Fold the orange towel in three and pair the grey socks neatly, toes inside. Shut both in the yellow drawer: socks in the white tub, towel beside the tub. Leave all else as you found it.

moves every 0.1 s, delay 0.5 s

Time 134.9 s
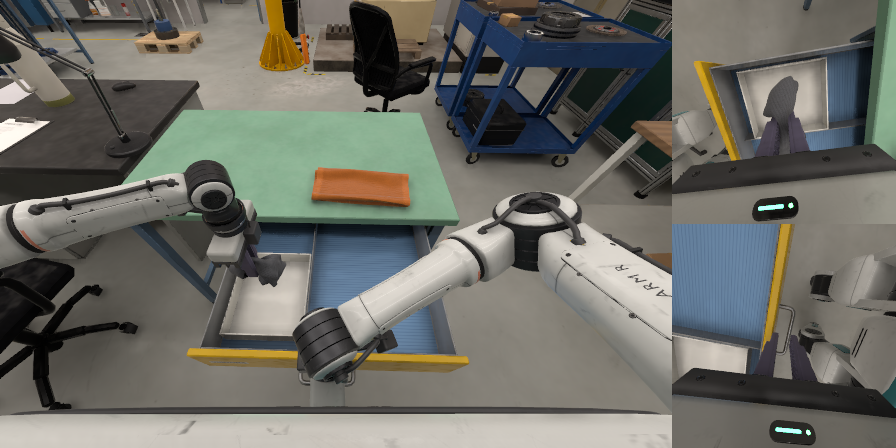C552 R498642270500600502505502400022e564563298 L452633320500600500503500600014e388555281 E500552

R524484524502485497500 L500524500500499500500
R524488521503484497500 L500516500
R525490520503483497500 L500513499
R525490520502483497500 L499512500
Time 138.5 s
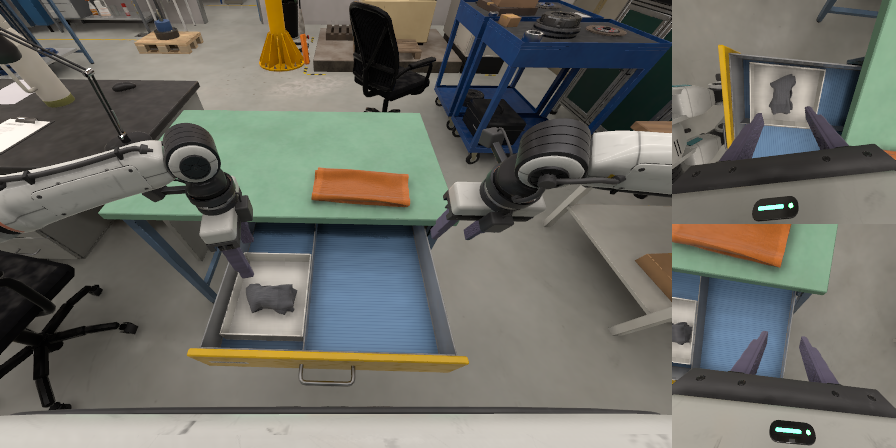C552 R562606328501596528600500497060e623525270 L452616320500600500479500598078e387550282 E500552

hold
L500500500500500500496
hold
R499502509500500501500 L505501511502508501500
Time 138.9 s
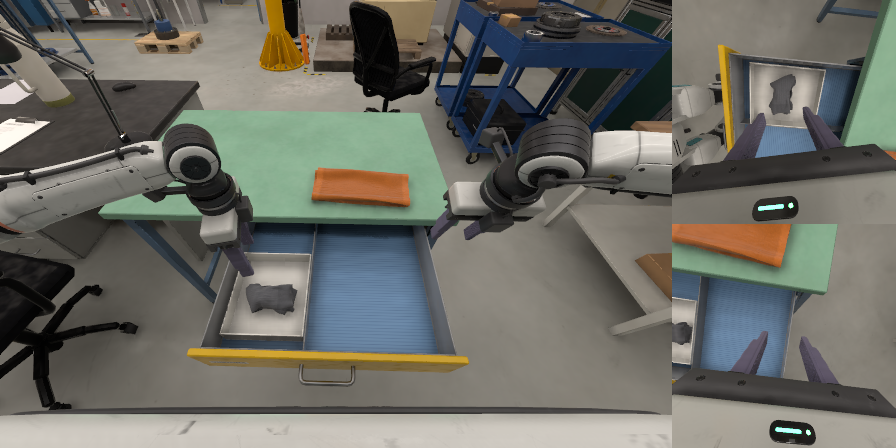C552 R561606328501596528600500498060e623525270 L451616320500600500479500598070e387550282 E500552

R495506524499501502500 L513502530505521503500
R493510534499501502500e485500520 L519503544508530505500
R492510538500501502500e483502521 L520503547509533505500
R492509537500501503500e482503520 L520502547509534505500
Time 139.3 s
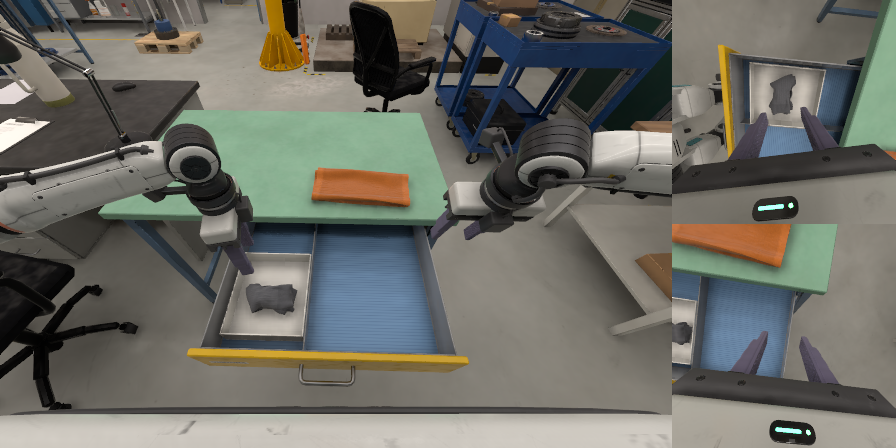C552 R562606328501596528600500497060e623525270 L451616320500600500479500598062e387550282 E500552

R492508537500501503500 L521502547509534506500
R493508537500501502500 L522502547509534506500e525495514
R493509537500501502500 L522502548509534505500e523493512
R492509537500501503500 L522502548509533505500
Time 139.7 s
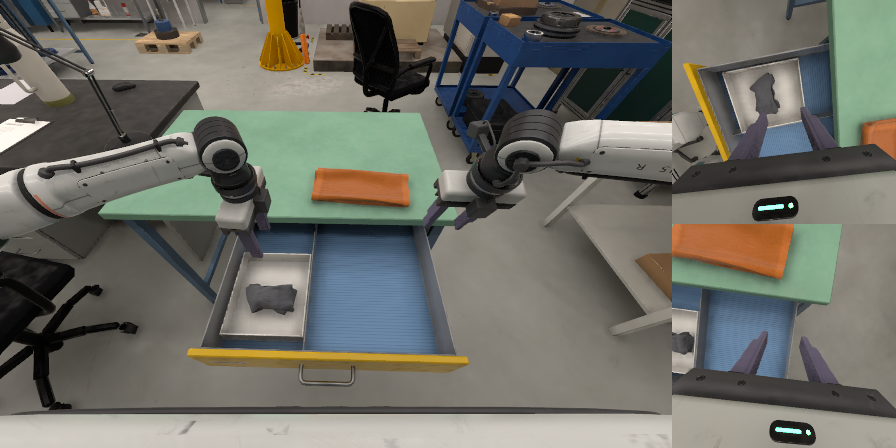C552 R559609339499596527600502496060e619526275 L458617334496600509513492599062e394550288 E500552

R492509537500501503500 L522503547509533505500
R493509537501502502500 L522502547510534505500
R493509537501502502500 L523502546510534505500
R493509538500501502500 L523502546509534505500
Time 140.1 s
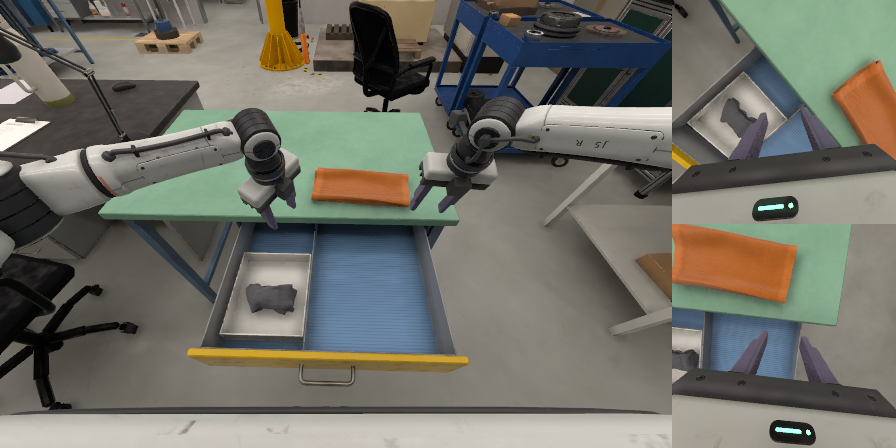C552 R556613356496596526600506495060e610528285 L467618354496597524561484577062e406548295 E500552

R493509538500501502500 L524502546509533504500
R495507529501501502500 L518502535508525503500
R498503513 L508500516504512502500
L502499504
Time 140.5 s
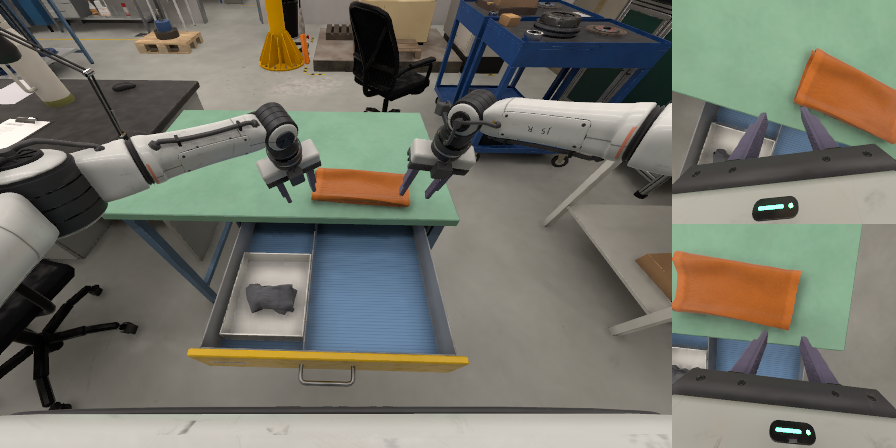C552 R552617372492596526599510492060e599533293 L477619375504593536592482535062e418548300 E500552

hold
hold
L499501500
R501502500 L499503500
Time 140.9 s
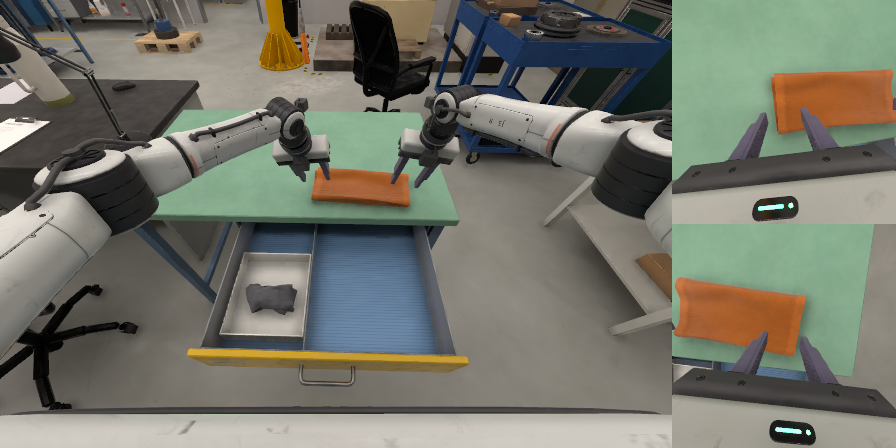C552 R550621386489596525599513491060e584540300 L485620391515590542599487492062e432550302 E500552

R501513500 L501514500
R502524500 L502525500
R502528500 L502528501e509511497
R502525500 L502525500501500500500e508509498
